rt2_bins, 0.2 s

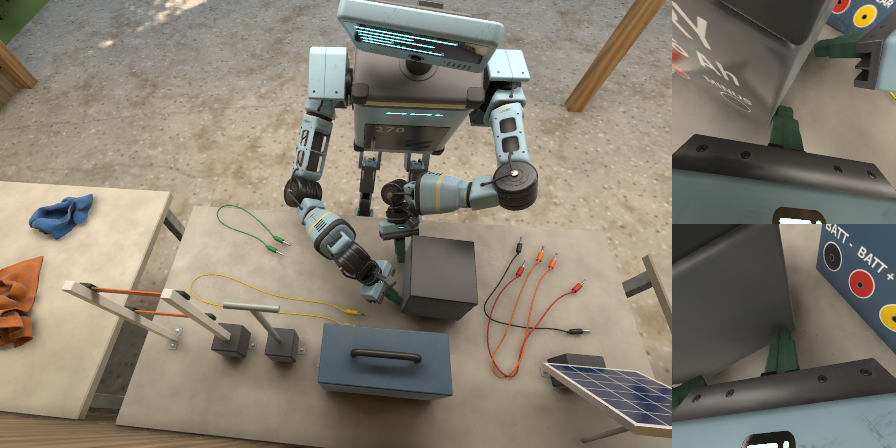R 616 -11 40, 26 65 -72, 93 -36 0, 0. L 483 -1 37, 69 16 -71, 26 -96 4, 0. Base. Camera 932 -137 997, -50 -7 -86, -9 100 -2

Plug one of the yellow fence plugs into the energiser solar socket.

0 128 131 128 128 128 128 254 128 131 128 128 128 128 254 128 128 128
